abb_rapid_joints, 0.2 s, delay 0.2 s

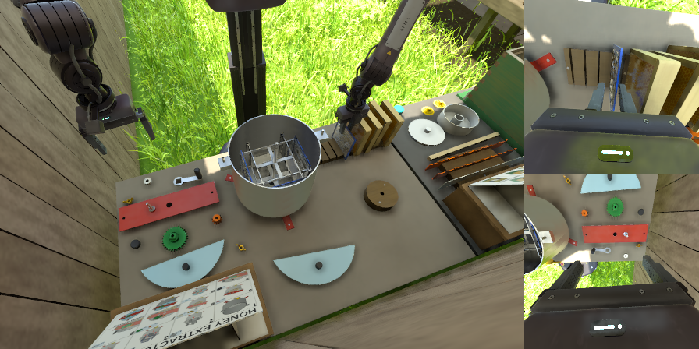R joints 119 58 -131 96 -73 13 111, 486 -366 430, 0 0 -100, 23 -97 0, 110. L joints 64 65 -124 99 -33 -18 128, 300 347 133, 0 0 -100, -17 99 0, 25. Torso joints 919. Base. Camera 957 -88 945, -52 7 -85, 16 99 -1
T_ROB_R: MoveAbsJ [119.0,58.3,-130.8,95.8,-73.0,13.0,110.9], vmax, fine, tool0;
T_ROB_R: g_MoveTo 110.0;
T_ROB_L: MoveAbsJ [64.4,64.5,-124.4,98.6,-33.4,-18.2,127.7], vmax, fine, tool0;
T_ROB_L: g_MoveTo 25.0;
Set_torso [918.7];
Set_base [0.0,0.0,0.0];

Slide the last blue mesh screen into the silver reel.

T_ROB_L: MoveAbsJ [64.5,64.6,-124.4,98.6,-33.6,-18.1,127.7], vmax, fine, tool0;
T_ROB_L: g_MoveTo 0.0;
Set_base [0.1,0.0,0.0];
